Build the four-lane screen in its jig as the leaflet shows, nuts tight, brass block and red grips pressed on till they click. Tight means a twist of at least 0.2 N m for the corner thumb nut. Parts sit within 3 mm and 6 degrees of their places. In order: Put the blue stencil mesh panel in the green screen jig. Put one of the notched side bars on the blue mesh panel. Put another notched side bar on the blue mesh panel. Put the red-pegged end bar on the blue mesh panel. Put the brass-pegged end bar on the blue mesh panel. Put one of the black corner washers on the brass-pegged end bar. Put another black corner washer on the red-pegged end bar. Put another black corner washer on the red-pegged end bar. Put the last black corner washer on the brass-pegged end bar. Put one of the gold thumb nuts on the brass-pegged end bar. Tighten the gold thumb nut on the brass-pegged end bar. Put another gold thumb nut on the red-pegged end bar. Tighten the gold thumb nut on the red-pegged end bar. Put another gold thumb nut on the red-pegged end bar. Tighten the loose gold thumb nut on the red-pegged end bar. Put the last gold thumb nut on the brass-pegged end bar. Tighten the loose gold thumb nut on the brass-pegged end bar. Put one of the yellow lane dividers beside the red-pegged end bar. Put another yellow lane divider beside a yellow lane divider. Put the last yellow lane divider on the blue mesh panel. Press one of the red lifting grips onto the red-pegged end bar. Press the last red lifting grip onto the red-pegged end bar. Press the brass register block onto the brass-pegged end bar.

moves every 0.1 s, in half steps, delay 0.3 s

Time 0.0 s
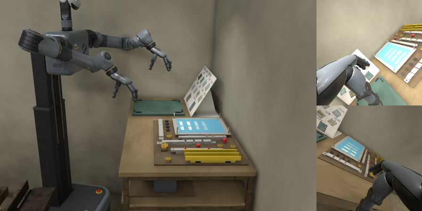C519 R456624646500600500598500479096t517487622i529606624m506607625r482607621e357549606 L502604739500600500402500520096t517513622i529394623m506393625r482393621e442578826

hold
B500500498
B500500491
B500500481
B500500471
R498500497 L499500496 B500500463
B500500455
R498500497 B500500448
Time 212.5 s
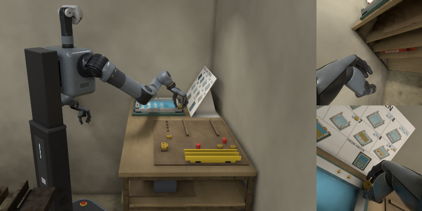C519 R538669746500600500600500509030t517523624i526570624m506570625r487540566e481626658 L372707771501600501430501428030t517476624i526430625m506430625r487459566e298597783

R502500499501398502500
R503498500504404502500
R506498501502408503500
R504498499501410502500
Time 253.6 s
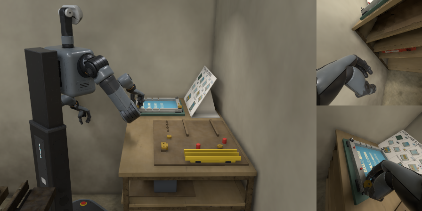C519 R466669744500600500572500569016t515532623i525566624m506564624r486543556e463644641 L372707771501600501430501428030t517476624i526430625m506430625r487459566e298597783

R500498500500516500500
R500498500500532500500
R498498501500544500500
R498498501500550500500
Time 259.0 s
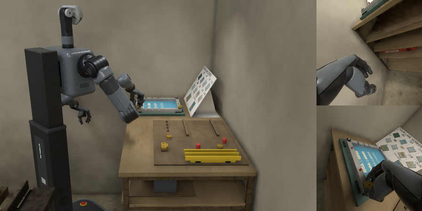C519 R466669745500600500579499562017t514531623i525564624m506565624r487540561e461646643 L372708771501600501431501428030t517476624i526430625m506430625r487459566e298597783

R500500497500522500500t510526490
Rr500501499
hold
Ri499487495m500486494r500501499
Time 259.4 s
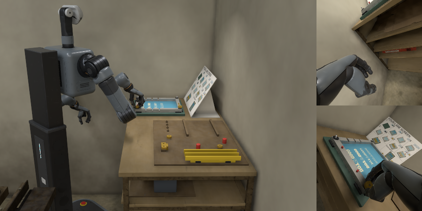C519 R466669745500600501592500540016t512531622i525563625m506565624r487541558e456649649 L372708771501600501431501428030t517476624i526430625m506430625r487459566e298597783

Rt508520494i499490497m500490496
R500498497t503507498i500497499m500496499
Rt500499500i500501500m500501500r500499501
Rt500499500i500501500m500501500
Rt500499500i500501500m500502500
Rt500498500i500501500m500502500
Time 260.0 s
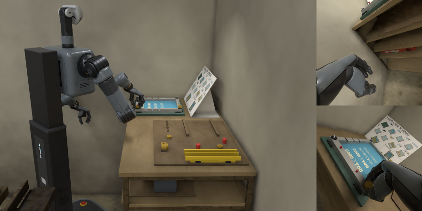C519 R466669745500600500592500540018t512530623i525564625m506566625r487542557e456649649 L372708771501600501431501428030t517476624i526430625m506430625r487459566e298597783

Rt501494500i500505500m500505500r500500501
Rt503495501m500503500r500499505
Rt503496501r500499506
Rt503499501r500499506
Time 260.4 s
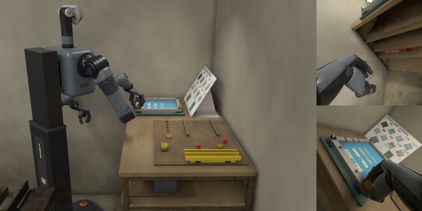C519 R466669745500600500592500539022t512528623i525567625m506568625r487541558e456649649 L372707771501600501430501428030t517476624i526430625m506430625r487459566e298597783

Rr500500504
hold
Rr500500502
R500496500t501498500i500501500m500502500r500500501
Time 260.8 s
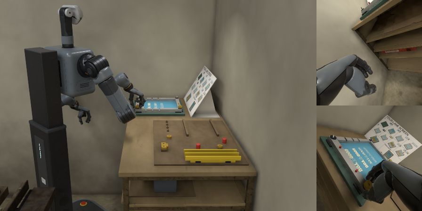C519 R466669745500600500592500539031t515523624i526571625m506571625r487540564e456649649 L372707771501600501430501428030t517476624i526430625m506430625r487459566e298597783

R500480500t501492500i501507500m500507500
R503464495m500507500
R528464468
R557474437500498500500e521486437
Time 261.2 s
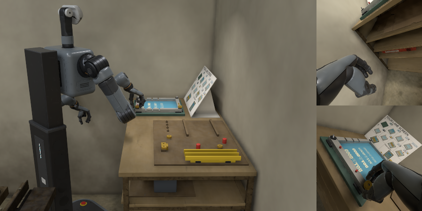C519 R466667745500600500592500539035t517521624i526573625m506573625r487540567e456649650 L372707771501600501430501428030t517476624i526430625m506430625r487459566e298597783

R575486415e521480407
R582494407
R583498406
R582498407499498498500
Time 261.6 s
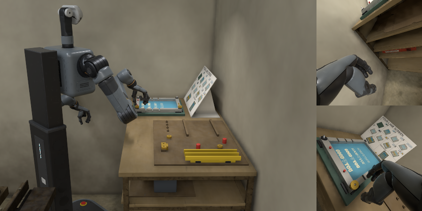C519 R474661736500600501592500540046t517516624i526578625m506578625r487540567e459647644 L372708771501600500431501428030t517476624i526430625m506430625r487459566e298597783

R580498408
R582500407e483458411
R583500406500500500500
R583500406500498500500
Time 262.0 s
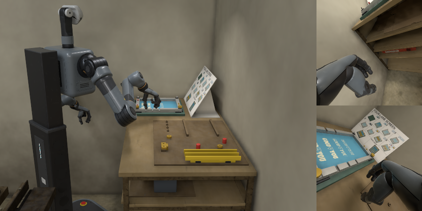C519 R494661712500600500591500541046t517516624i526578625m506578625r487540567e458639616 L372708771501600501430501428030t517476624i526430625m506430625r487459566e298597783

R582500407
R582500407
R582500407499500498500
R582500407499498498500
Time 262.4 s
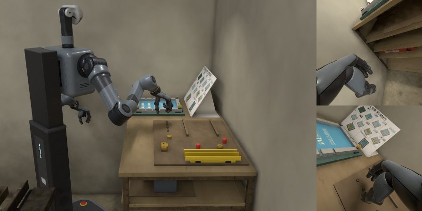C519 R510661694500600501590500543046t517516624i526578625m506578625r487540567e454633603 L372707771501600501431501428030t517476624i526430625m506430625r487459566e298597783

R583502406
R583502406
R582502407500498500500
R582500407e513472487
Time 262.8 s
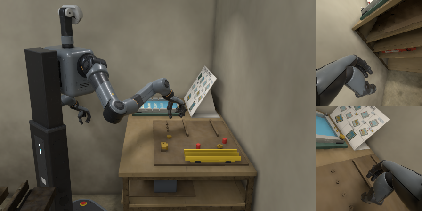C519 R528660673500600500590500544046t517516624i526578625m506578625r487540567e449627594 L372707771501600501431501428030t517476624i526430625m506430625r487459566e298597783

R582502407
R582502407499500498500
R582504407
R582506407499498498500
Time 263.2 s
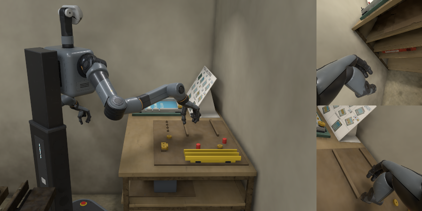C519 R546661653500600501589500545046t517516624i526578625m506578625r487540567e450621591 L372708771501600501431501428030t517476624i526430625m506430625r487459566e298597783

R582508407
R580514411
R570526421
R557538437499500498500
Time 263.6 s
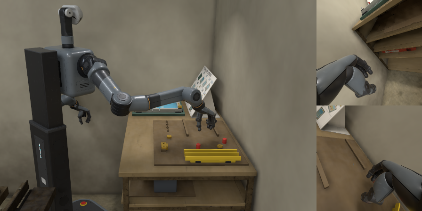C519 R564662632500600500589500546046t517516624i526578625m506578625r487540567e457617592 L372707771501600501430501428030t517476624i526430625m506430625r487459566e298597783

R533540464
R510536487
R500522497
hold
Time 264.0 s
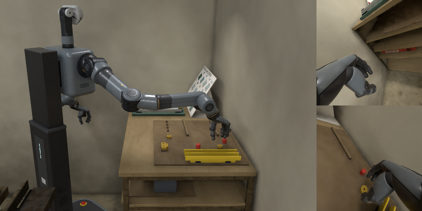C519 R578668616500600501589500546046t517516624i526578625m506578625r487540567e468614601 L372707771501600501431501428030t517476624i526430625m506430625r487459566e298597783

hold
hold
hold
R500510503500498500500t500507500i499494500m500495500
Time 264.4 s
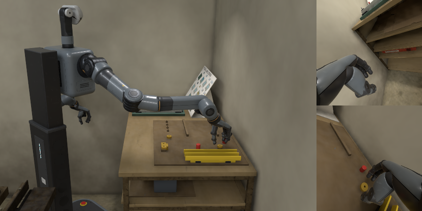C519 R579672615500600500589500546046t517516624i526578625m506578625r487540567e470616603 L372707771501600501431501428030t517476624i526430625m506430625r487459566e298597783

R498520501
R500526500t500507500i499494500m500495500
R500524500t500506500i499494500m500495500
R500514500t500505500i499494500m500495500
Rt500505500i499493500m500495500
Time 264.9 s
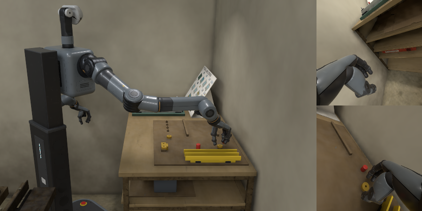C519 R579674615500600500588500547037t517520624i526574625m506574625r487540567e470616604 L372707771501600501431501428030t517476624i526430625m506430625r487459566e298597783

Rt500505500i499493500m500495500
Rt500505500i499493500m500495500
R500500500t500501500i500498500m500495500
Rt500504499i500496499m500499500
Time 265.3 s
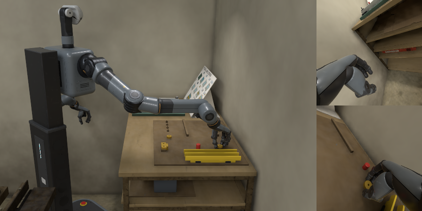C519 R579677615500600500588500547025t517526624i525567625m506568625r487540567e470618605 L372707771501600501431501428030t517476624i526430625m506430625r487459566e298597783

Rt501509497i500494498m500497498r500500499
Rt501514496i499492498m500496498r500500497
Rt501511497i499494498
Rr500500497
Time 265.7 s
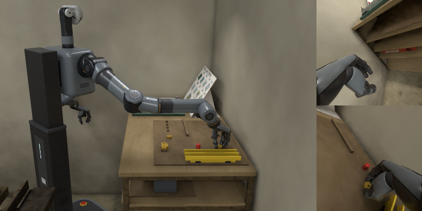C519 R579677615500600500588500547020t517527624i525563626m506565625r487540567e470618605 L372707771501600501431501428030t517476624i526430625m506430625r487459566e298597783

R500496500r500500497
R500480500r500500497
R497460505500496500500
R482440529500490500500r500500497
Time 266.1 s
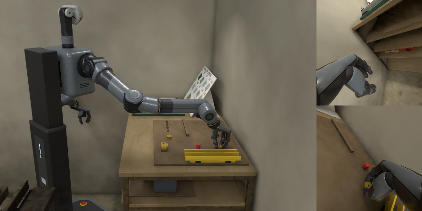C519 R579677615500600500588500547018t517529624i525562625m506565625r487540564e470618605 L372707771501600501431501428030t517476624i526430625m506430625r487459566e298597783

R465432556500486500500
R449444581500482500500
R437464601500480500500t501512497i499493498m500495498r500501498e471496470
R432480608501480502500t501513497i499492498m500494498
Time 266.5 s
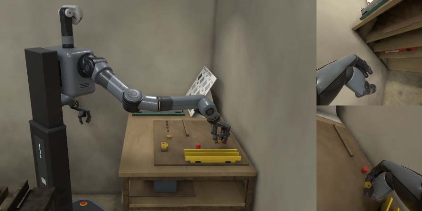C519 R577670618500600500587500550018t517529624i525562625m506565625r487540560e468616602 L372707771501600501431501428030t517476624i526430625m506430625r487459566e298597783

R433488609501478502500t501514496r500501499
R432492610501478502500r500501499
R432492610501478502500t502514496i499492497r500502499
R430494612501476502500
